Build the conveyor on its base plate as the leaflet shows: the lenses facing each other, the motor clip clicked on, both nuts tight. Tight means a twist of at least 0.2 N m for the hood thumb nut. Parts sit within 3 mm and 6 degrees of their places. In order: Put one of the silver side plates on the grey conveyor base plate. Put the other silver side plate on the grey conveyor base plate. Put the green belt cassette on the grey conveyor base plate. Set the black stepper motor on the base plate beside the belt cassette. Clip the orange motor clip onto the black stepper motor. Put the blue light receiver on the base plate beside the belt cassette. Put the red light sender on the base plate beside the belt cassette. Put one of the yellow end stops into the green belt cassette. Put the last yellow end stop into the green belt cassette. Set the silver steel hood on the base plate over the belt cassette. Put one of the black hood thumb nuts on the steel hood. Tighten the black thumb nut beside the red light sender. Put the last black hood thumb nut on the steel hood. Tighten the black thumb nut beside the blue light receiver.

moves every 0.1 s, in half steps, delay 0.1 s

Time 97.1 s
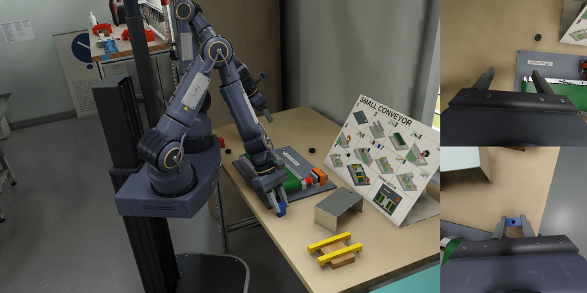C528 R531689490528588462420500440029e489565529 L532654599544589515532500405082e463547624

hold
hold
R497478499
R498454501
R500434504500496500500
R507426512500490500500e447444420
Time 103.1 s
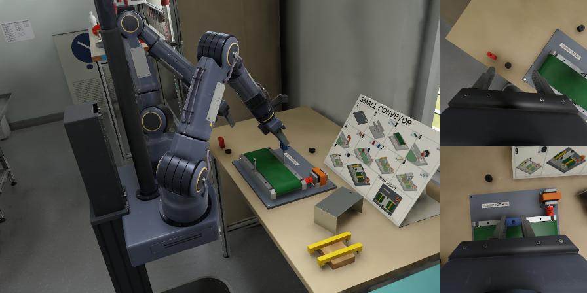C528 R544662553547587514532498405029e492556494 L488654595530589535575500434082e416547582

R497518499
R497518499
R498520497
R500520496501500502500
R501524497500498504500
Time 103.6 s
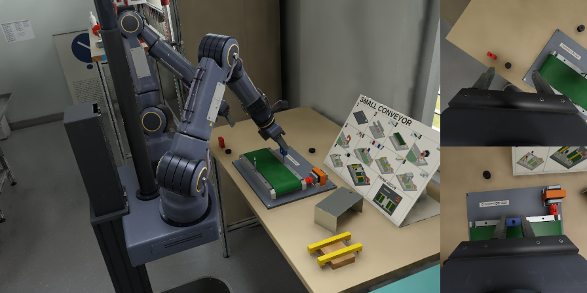C528 R544667553547587514532498405029e492558498 L488654595530589535575500434082e416547582

R501528497501498506500
R501530497502500503500
R500528496
R498524497
R500518496
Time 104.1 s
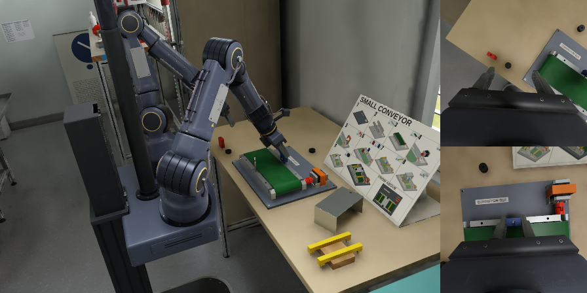C528 R544675553544588515533500405029e494561501 L488654595530589535575500434082e416547582

R501514497
hold
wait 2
R498500497500500500525
hold
hold
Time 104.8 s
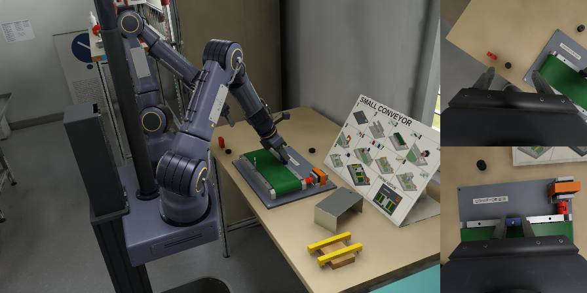C528 R544677553544588515533500405029e494563504 L488654595530589535575500434082e416547582

R499498498
R499498498
hold
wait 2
R493476497 L495510510498506501472
R490452495 L490524525497514502500
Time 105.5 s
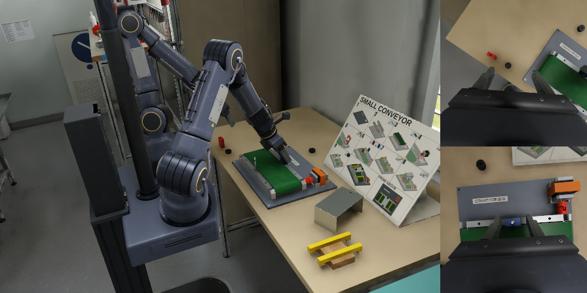C528 R544677553544588515533499405054e494562502 L488655596530589535575500434082e416547582

R489432493 L484540538496520505500
R490424488 L481550549496526505500
R491436456 L478554556496528505500
R490456424 L477554557496528505500
R490476416 L480546548496524505500
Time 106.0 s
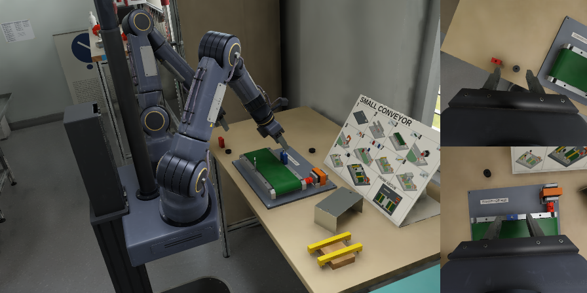C528 R542662549544588515533500405054e493554490 L484666607532591525561500421054e423546583

R491490425 L485532536498518504500
R491496430e482482457 L487528532498516504500
R490494419e477480448 L489524528498514504500
R488494401 L487522525499512503500
R487494385 L491512515501510502500
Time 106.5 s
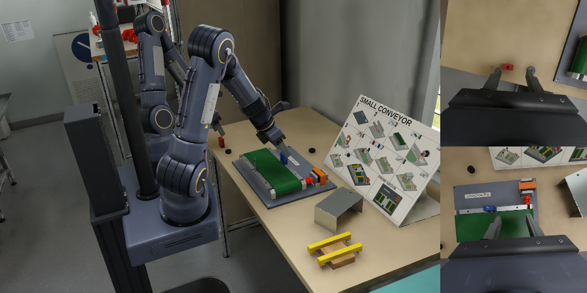C528 R539658528544588515533500406054e488547474 L481676617532593517547500411054e430551593

R487494385 L498502504500504500500
R488492387
R488492387500500500500
R487494388
R485494386
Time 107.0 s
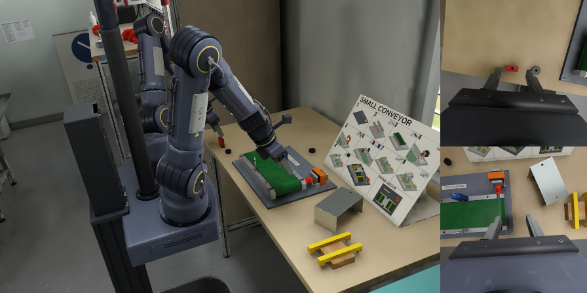C528 R536656499544588516533500406054e480544449 L480677619533593515543500410054e428553597

R487494388
R488494394
R490494412
R492494439
R495496465
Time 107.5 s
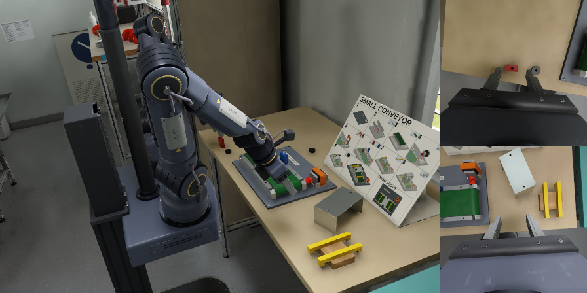C528 R533655471544588516533501406054e464548427 L480677619533593515543500410054e428553597

hold
hold
R500500500
hold
hold
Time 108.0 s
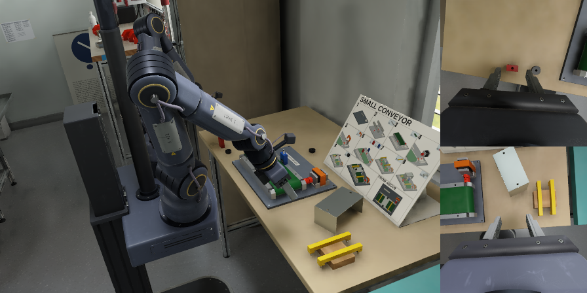C528 R533655467544588516533500406054e460549424 L480677619533593515543500410054e428553597

L497500499
R500500500
L497500499
hold
hold
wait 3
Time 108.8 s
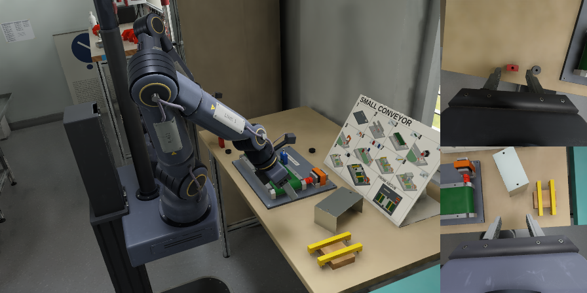C528 R533655467544588515533500406054e461549425 L480678619533593515543500410054e428553597

L502514503500502500500
L506530506
L509540506
L510540505501502502500
L508534505
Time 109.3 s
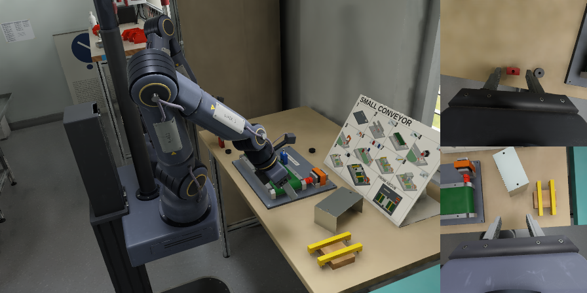C528 R533655467544588515533500406054e461549425 L481684620533593515542500409054e437555600

L503526505500502500500
L500514504
hold
hold
L499498498502500499460
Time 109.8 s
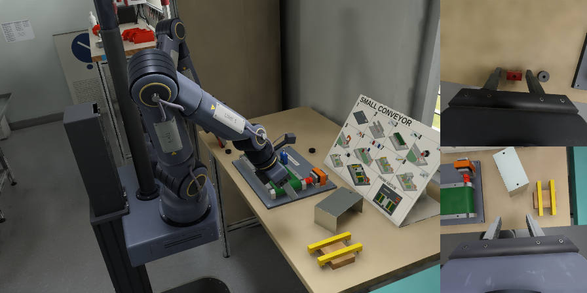C528 R533655467544588515533500406054e461549425 L482689621532593514541500409054e447559602

L499498498500500500460
L499498498500500500460
hold
hold
L499500498500500500461
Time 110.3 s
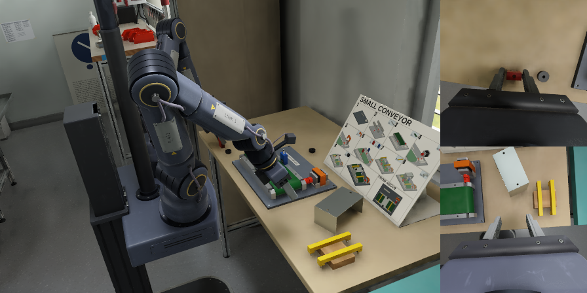C528 R533655467544588515533500406054e461549425 L482689621533593515541500409032e447558602

hold
hold
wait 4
L500480496
L503458489
L510444468
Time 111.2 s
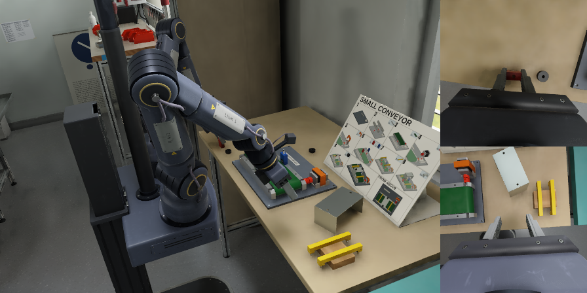C528 R533655467544588515533500406054e461549425 L483686621532593515541500409029e441556600

L520444445500502500500
L530444427500504500500
L533444418499504498500
L532446416
L534446415499502498500
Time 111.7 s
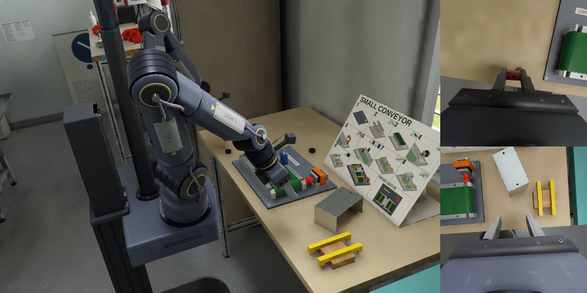C528 R533655467544588515533500405054e461549425 L489673606533593514539500408029e434549589

L535450412499502498500
L535456412499504498500
L537462408
L538470406497504499500
L540480402497504499500
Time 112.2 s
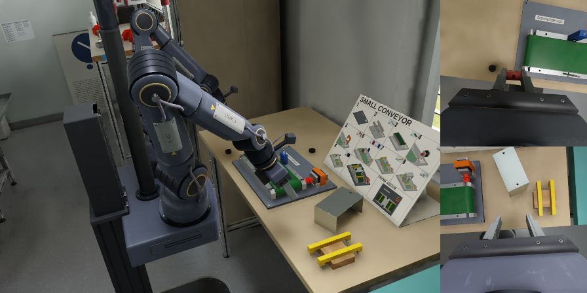C528 R533655467544588515533500406054e461549425 L499659581535593513537499407029e429546582

L539488405499504498500e551494473
L539494405499504498500
L540496402499504498500
L538500406499504498500
R498498501 L533502413499504498500
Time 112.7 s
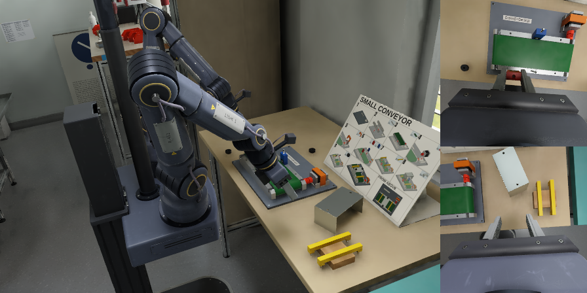C528 R533655467544588515533500405054e461549425 L510657555536593511534499406029e445545573

L523508438
L513514464499502498500
L504510488
hold
L498498501
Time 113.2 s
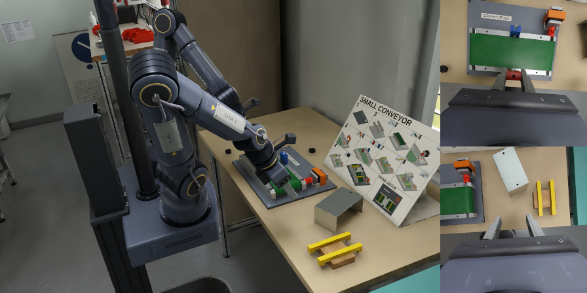C528 R533655467544588515533500406054e461549425 L515659543537592510532498405029e452546567

hold
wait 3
L497500502
hold
hold
hold
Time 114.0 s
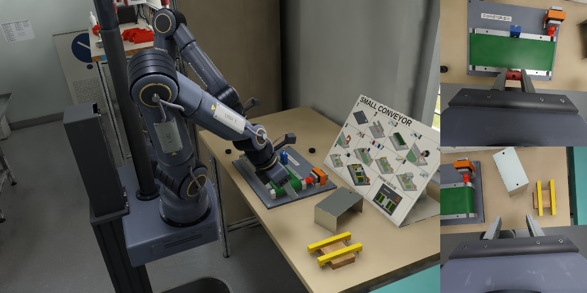C528 R533655467544588515533500406054e461549425 L515660543537592510532498405029e452546567

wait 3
L497498502
hold
L497502502
L497508502
L498514501
L498518501
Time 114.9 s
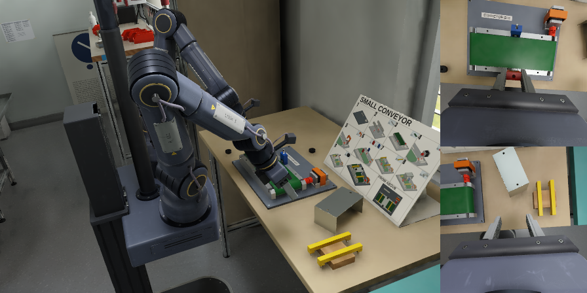C528 R533655467544588515533500406054e461549425 L515661544537592510532498405029e452546567

L497520502
L496518500
L494518501498500501500
L494520501
L496524500500500504500
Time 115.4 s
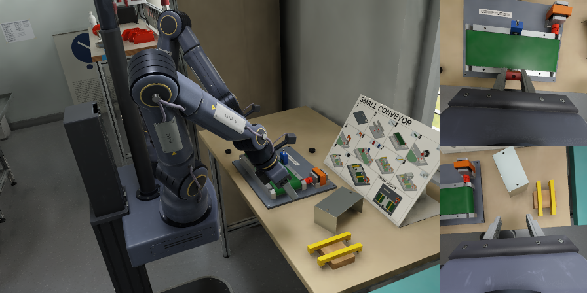C528 R533655467544588515533500406054e461549425 L515666544537592509532497405029e457547564

L497528499503500505500
L497530499503500505500
L497532499502500503500
L497530499
L496524500
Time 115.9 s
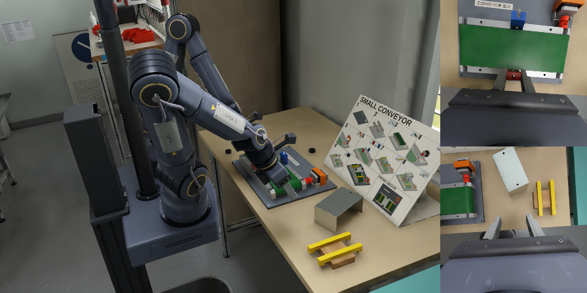C528 R533655467544588515533500406054e461549425 L515674544534593511532500405029e464550559

L496518500e514506477
L496514500e509506480
Le505504490
hold
hold
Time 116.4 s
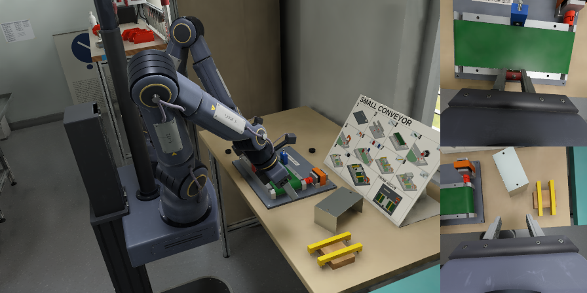C528 R533655467544588516533500406054e461549425 L515677544534593511532500405029e467551554

hold
L496500500501500502525
hold
hold
hold
hold
